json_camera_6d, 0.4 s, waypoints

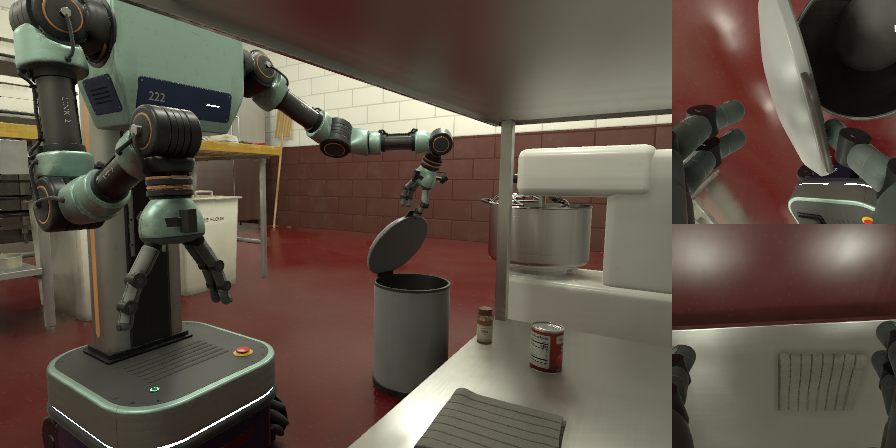R -218 112 598, 4 100 7, 59 -8 80, 126, tips 0 -75 146, 12 74 147, -12 74 147. L 244 -52 1403, -30 83 46, 28 54 -79, 56, tips 0 37 146, 12 -36 146, -12 -36 146. Camera 676, 0 -99 -10
{"right": {"position": [-0.218, 0.112, 0.598], "rotation": [-0.806, -0.009, 0.591, 0.590, -0.083, 0.803], "gripper": 0.126, "thumb": [0.000, -0.075, 0.146], "index": [0.012, 0.074, 0.147], "middle": [-0.012, 0.074, 0.147]}, "left": {"position": [0.244, -0.052, 1.403], "rotation": [0.914, 0.105, 0.393, 0.279, 0.541, -0.794], "gripper": 0.056, "thumb": [0.000, 0.037, 0.146], "index": [0.012, -0.036, 0.146], "middle": [-0.012, -0.036, 0.146]}}

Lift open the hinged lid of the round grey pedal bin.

{"right": {"position": [-0.218, 0.112, 0.598], "rotation": [-0.806, -0.009, 0.591, 0.590, -0.083, 0.803], "gripper": 0.126, "thumb": [0.000, -0.075, 0.146], "index": [0.012, 0.074, 0.147], "middle": [-0.012, 0.074, 0.147]}, "left": {"position": [0.204, -0.078, 1.447], "rotation": [0.835, 0.332, 0.438, 0.315, 0.364, -0.877], "gripper": 0.055, "thumb": [0.000, 0.036, 0.145], "index": [0.012, -0.036, 0.146], "middle": [-0.012, -0.036, 0.146]}}
